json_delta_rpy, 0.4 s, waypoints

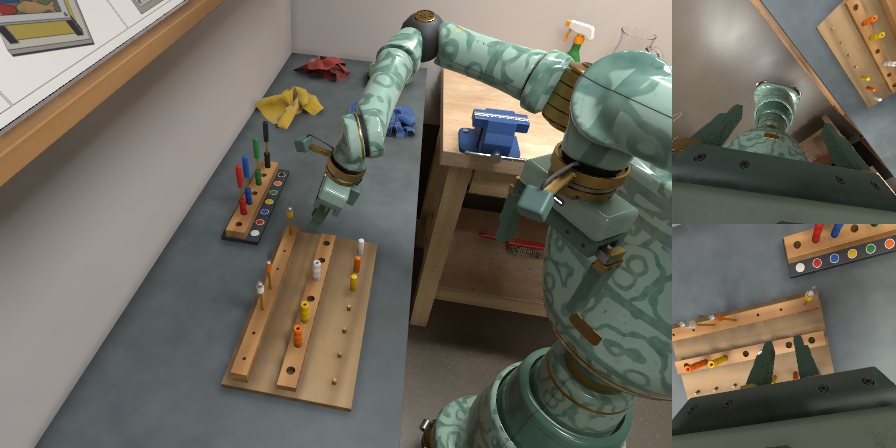R 472 -383 1000, 29 -21 -93, -57 -82 1, 28. L 348 -3 1199, 0 0 -100, 0 -100 0, 110. Base. Camera 737 230 1587, -33 -67 -67, -91 41 4

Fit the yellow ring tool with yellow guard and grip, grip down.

{"right": {"position": {"x": -41.7, "y": 91.8, "z": -73.2}, "rotation": {"roll": 0.3, "pitch": 0.2, "yaw": 0.1}}, "left": {"position": {"x": 0.1, "y": 0.0, "z": 0.0}}}
